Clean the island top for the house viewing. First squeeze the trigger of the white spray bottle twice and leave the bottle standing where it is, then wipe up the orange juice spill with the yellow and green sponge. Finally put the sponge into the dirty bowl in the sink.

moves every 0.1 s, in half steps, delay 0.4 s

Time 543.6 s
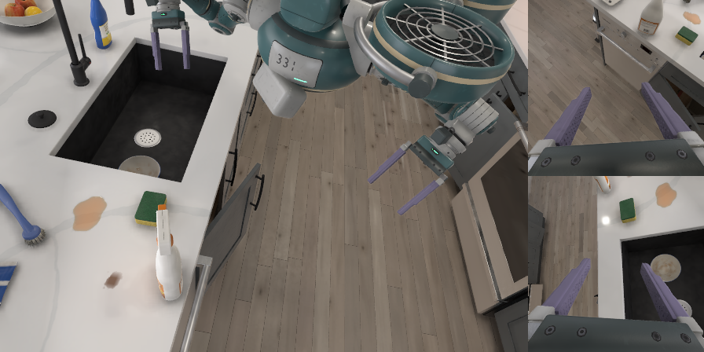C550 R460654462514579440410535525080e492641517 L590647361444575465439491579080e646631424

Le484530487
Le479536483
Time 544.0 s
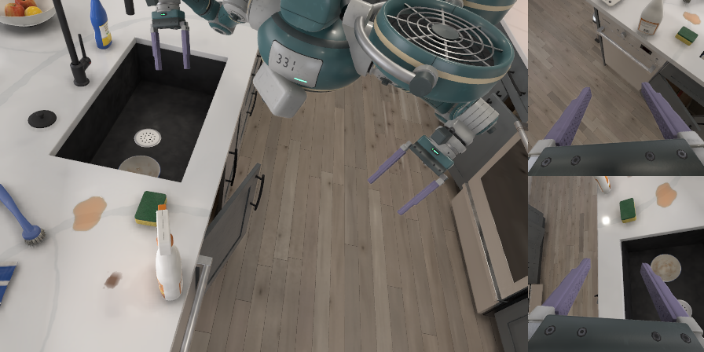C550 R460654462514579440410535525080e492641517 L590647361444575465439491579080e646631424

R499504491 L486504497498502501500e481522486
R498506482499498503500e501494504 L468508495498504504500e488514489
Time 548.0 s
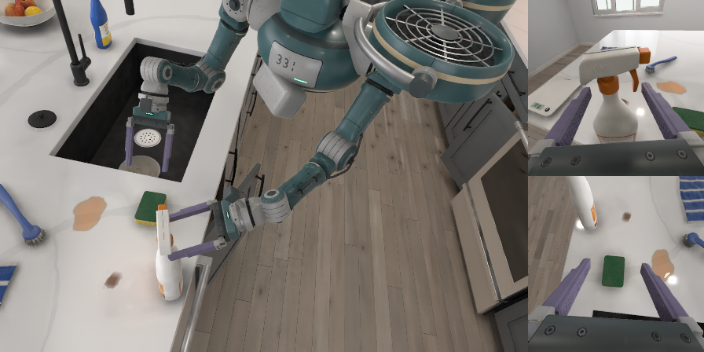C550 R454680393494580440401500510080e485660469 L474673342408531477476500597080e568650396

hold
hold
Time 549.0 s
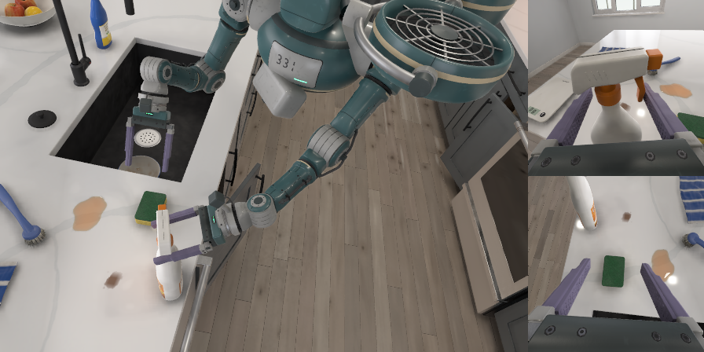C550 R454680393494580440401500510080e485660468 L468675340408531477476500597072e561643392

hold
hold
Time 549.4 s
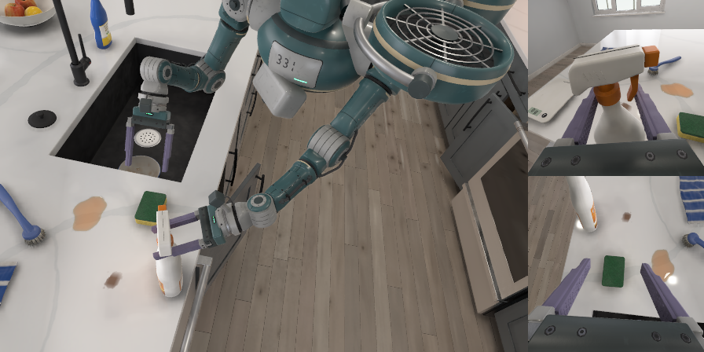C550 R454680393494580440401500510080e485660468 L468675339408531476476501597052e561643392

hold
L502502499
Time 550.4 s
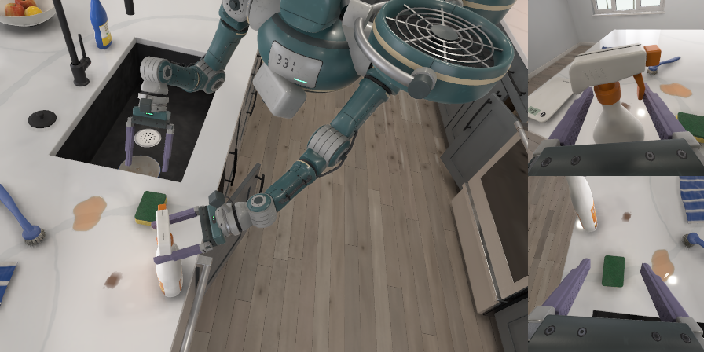C550 R454680393494580440401500510080e485660468 L468676340408531477476500597073e561643393

hold
hold
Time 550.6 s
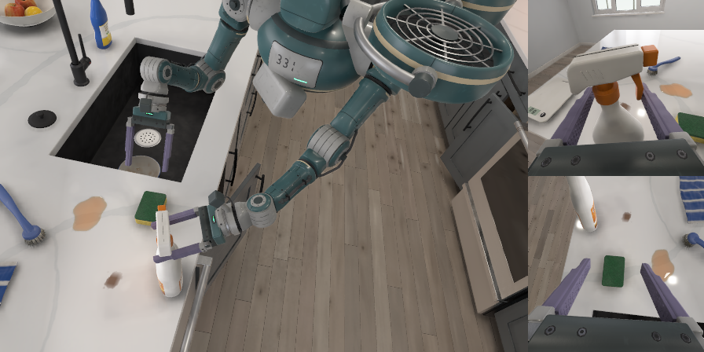C550 R454680393494580440401500510080e485660468 L468675340408531477476500597064e561643392

hold
hold
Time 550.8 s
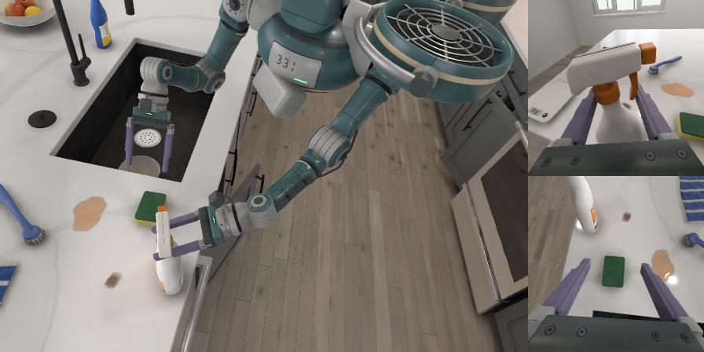C550 R454680393494580440401500510080e485660468 L469675339408531476476501597052e561643392

L501502502504500499490
L499502503504500499529
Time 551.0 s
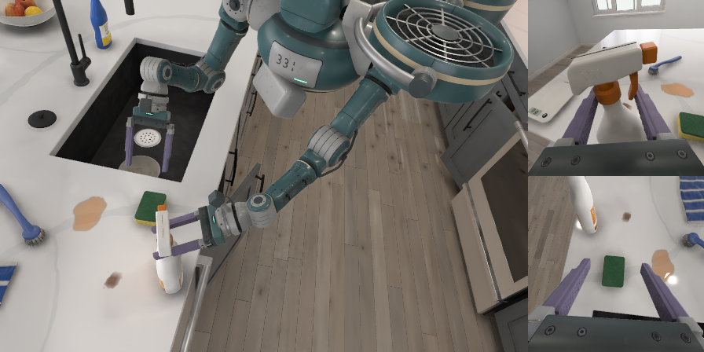C550 R454680393494580440401500510080e485660468 L468675339408531476476502597051e561643392

L498500508
L497500517504500502500
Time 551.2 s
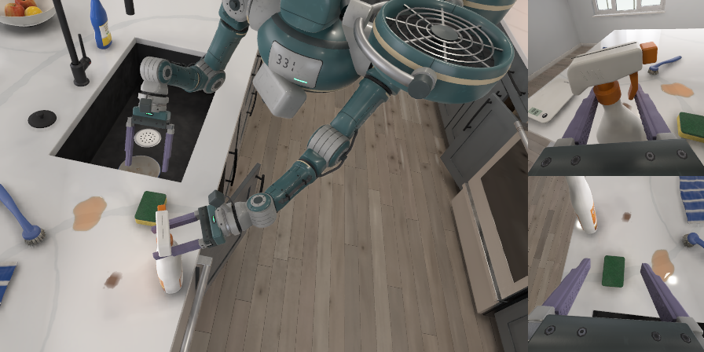C550 R454680393494580440401500510080e485660468 L468675339408531476476502597051e561643393

hold
L499498503
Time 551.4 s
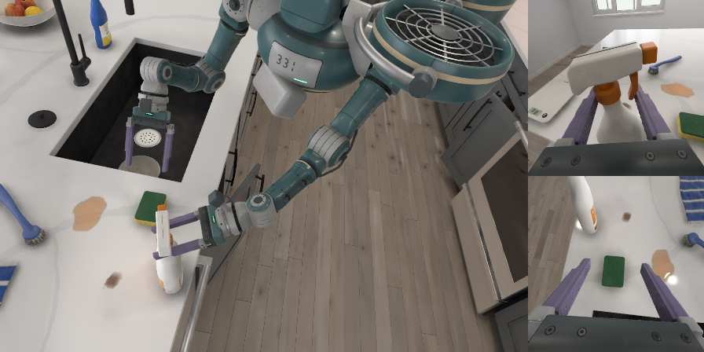C550 R454680393494580440401500510080e485660468 L468675340408531476476502597052e561643393

hold
hold
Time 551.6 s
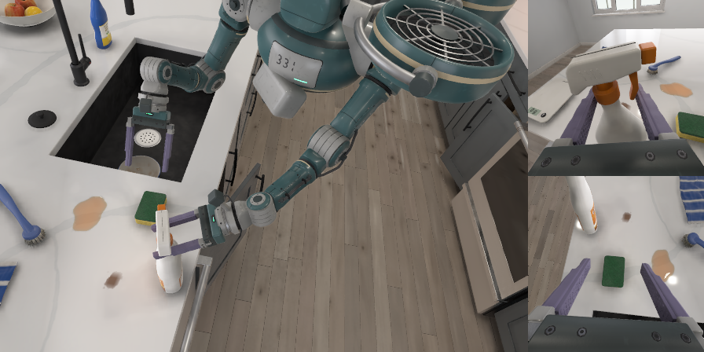C550 R454680393494580440401500510080e485660468 L468676341408531477476501597062e561643393

hold
hold
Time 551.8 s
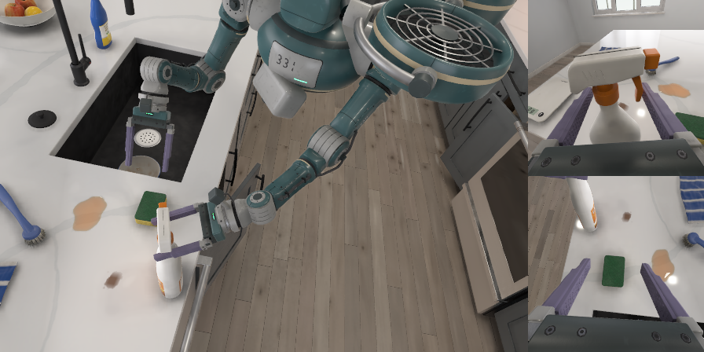C550 R454680393494580440401500510080e485660468 L468676342408531476475500597079e562645394

L509498503
L522496507
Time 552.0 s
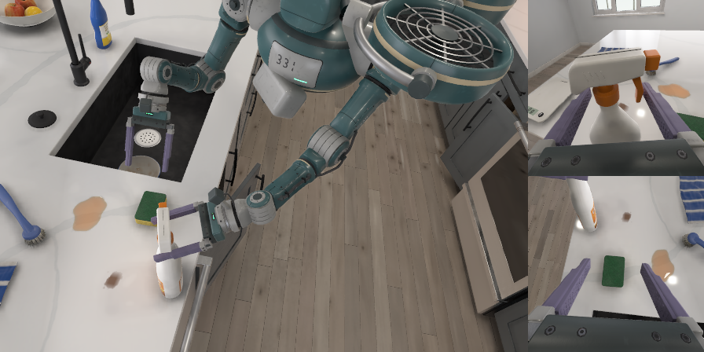C550 R454680393494580440401500510080e485660468 L468676342408530477475500597080e562644394

L548492514
L567488518
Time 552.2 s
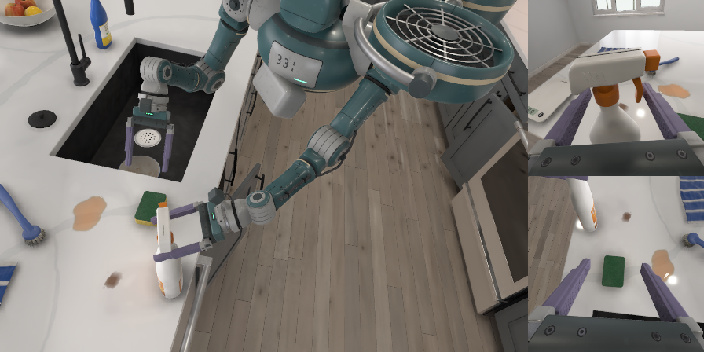C550 R454680393494580440401500510080e485660468 L468676342408530477475500597080e561644394

L582484523
L585482523
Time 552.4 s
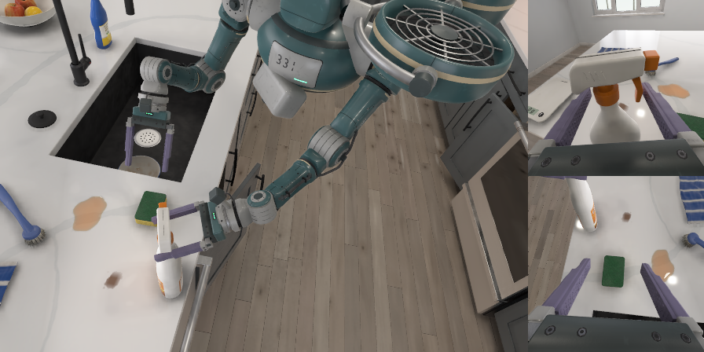C550 R454680393494580440401500510080e485660468 L469675342408530477475500597080e562645394

L584480522
L578478520
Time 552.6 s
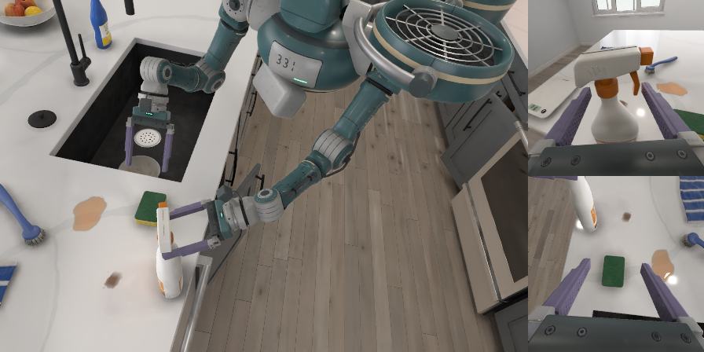C550 R454680393494580440401500510080e485660468 L474674343408531476475500597080e566649396

L560478515
L540482510
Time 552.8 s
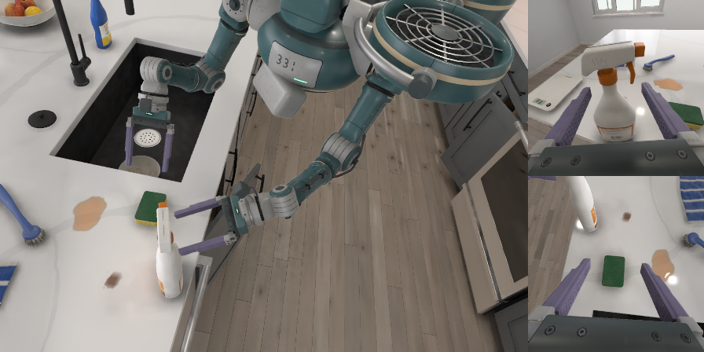C550 R454680393494580440401500510080e485660468 L482673346408531476475500597080e573654400

L519490504
hold
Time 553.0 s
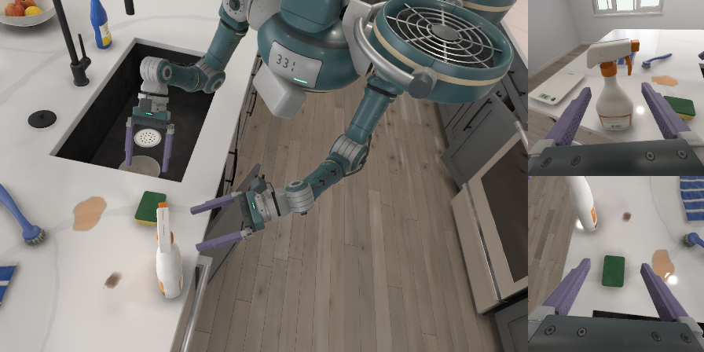C550 R454680393494580440401500510080e485660468 L491671348408531476475500597080e580658404

hold
hold
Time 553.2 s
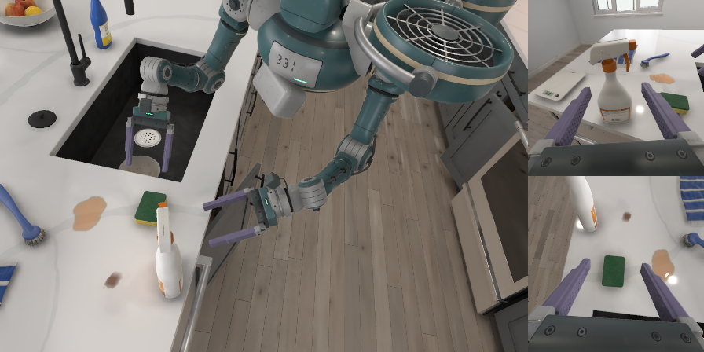C550 R454680393494580440401500510080e485660468 L496669349408531476475500597080e585660406

R500504500 L499504498e506502494
R500516500e500516500 L499516498e506514494
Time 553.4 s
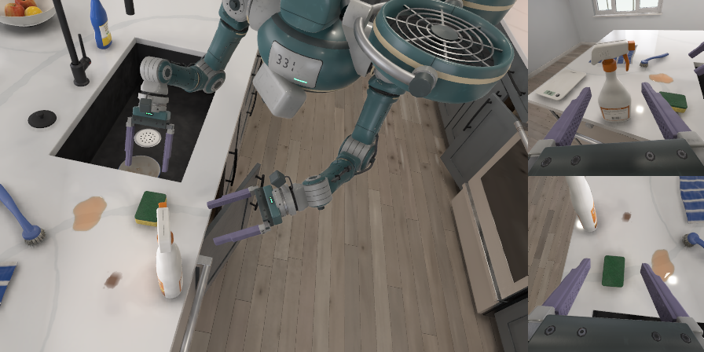C550 R454680393494580440401500510080e485660468 L498668350408531477475500597080e587660406

R500532500e500532500 L500532500e502532496
R500548500e501544502 L499548503e500544500
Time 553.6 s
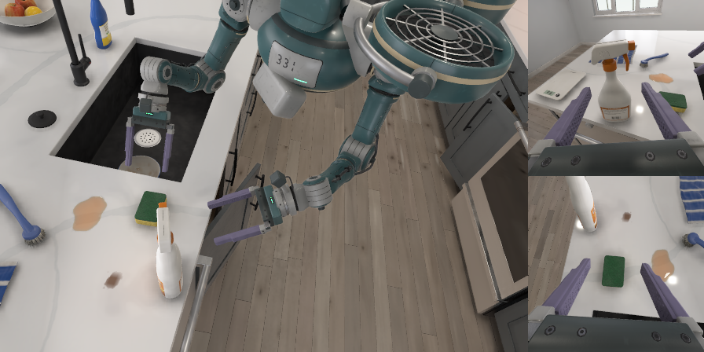C550 R454680393494580440401500510080e485660468 L498668350408531477475500597080e587660407

R500558500e505548504 L500558500e499548503
R500556500e504548502 L500556500e500546500
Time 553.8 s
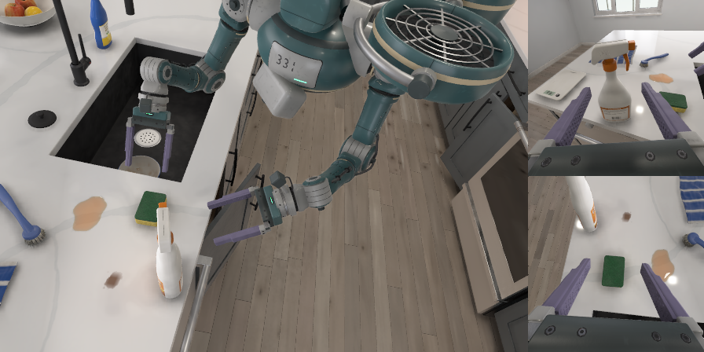C550 R454680393494580440401500510080e485660468 L498668349408530477475500597080e587660406

R500550500e501546502 L500550500e500546500
R500542500e500544500 L500544500e500544500
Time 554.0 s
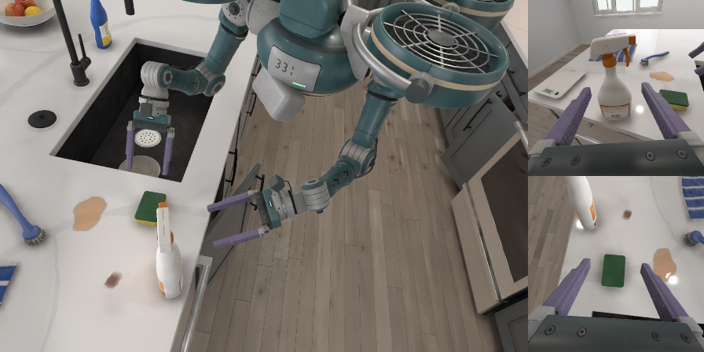C550 R454684393494580440401500510080e485663469 L498672350408531477475500597080e588663406

R500542500e500544500 L500542500e500544500
R500540500e499544498 L500540500e499544498
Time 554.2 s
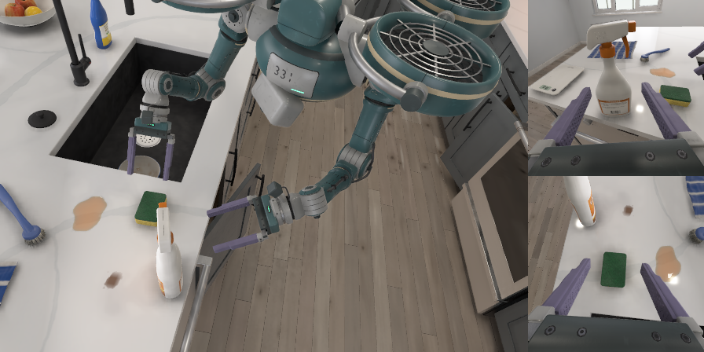C550 R454690393494580440401500510080e485667469 L498678350408531477475500597080e588668406

R500532500e495544496 L500532500e498544497
R500518500e495528496 L500518500e498530497
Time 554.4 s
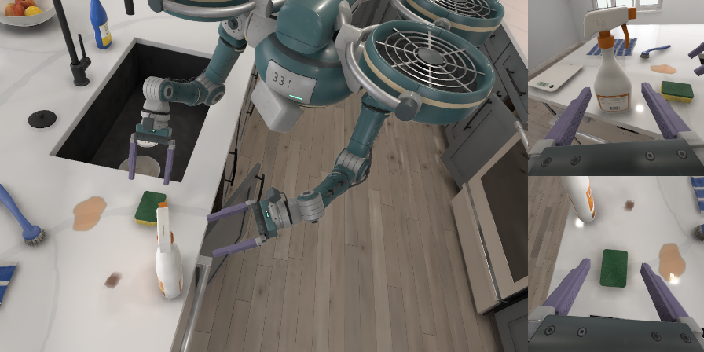C550 R454695393494580440401500510080e485672469 L498683350408530477475500597080e588672406

hold
hold
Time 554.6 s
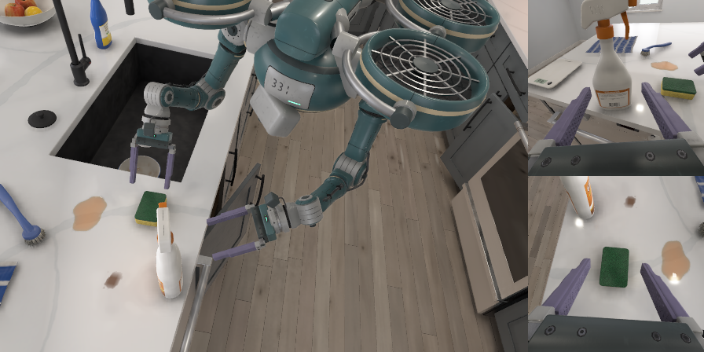C550 R454699393494580440401500510080e485676469 L498687350408530477475500597080e588676406

hold
L500502500
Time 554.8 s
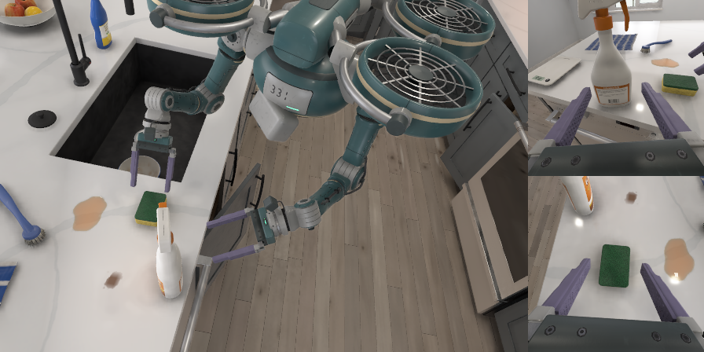C550 R454702393494580440401500510080e485681469 L498690350408530477475500597080e588681406

R500500500
R500504500
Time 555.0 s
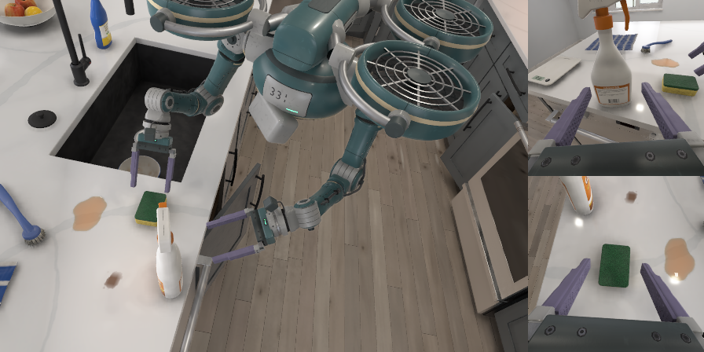C550 R454702393494580440401500510080e485682468 L498690350408530477475500597080e588683406

R499514496500498500500
R500528493
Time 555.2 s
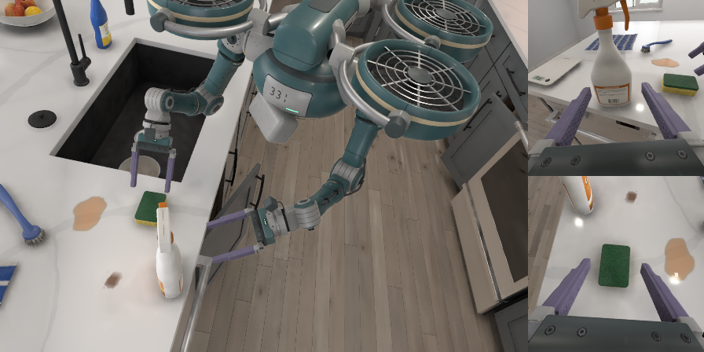C550 R454702393494580440401500510080e485682468 L498690350408530477475500597080e588682406

R498544487501498502500
R499554484501498502500
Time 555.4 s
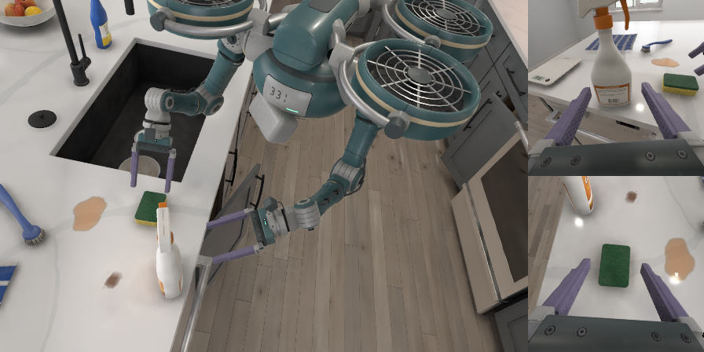C550 R454702393494580440401500510080e485682468 L498690350408530477475500597080e588682406

R499558484
R500552486500498500500
